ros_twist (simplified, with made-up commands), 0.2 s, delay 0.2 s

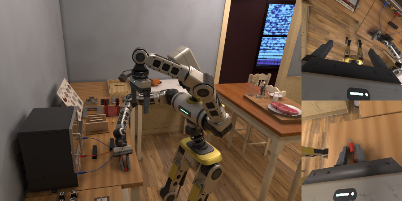R 451 -59 16, 9 70 -70, 99 -13 0, 25. L 461 144 491, 0 0 -100, 0 -100 0, 110. Base. Camera 825 921 858, -44 -82 -37, -89 46 3

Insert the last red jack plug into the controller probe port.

right_twist: {linear: {x: -0.001, y: 0.002, z: 0.000}, angular: {x: 0.00, y: 0.00, z: 0.00}}
right_gripper: {position: 0.000}
left_twist: {linear: {x: 0.000, y: 0.000, z: 0.000}, angular: {x: 0.00, y: 0.00, z: 0.00}}
left_gripper: {position: 0.110}
cmd_vel: {linear: {x: 0.000, y: 0.000}, angular: {z: 0.00}}
